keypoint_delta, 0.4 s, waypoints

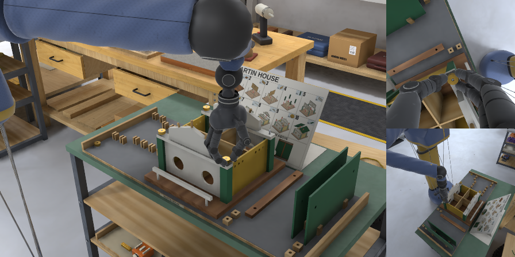R 82 773 1211, -1 100 -1, -95 -1 -31, 16, tips 0 -18 176, 15 19 178, -15 22 178. Base. Camera 968, -1 49 87, 100 3 0

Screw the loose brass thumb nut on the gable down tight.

R498500503492500522511500478t500497500i500503500m500503500 B500500500
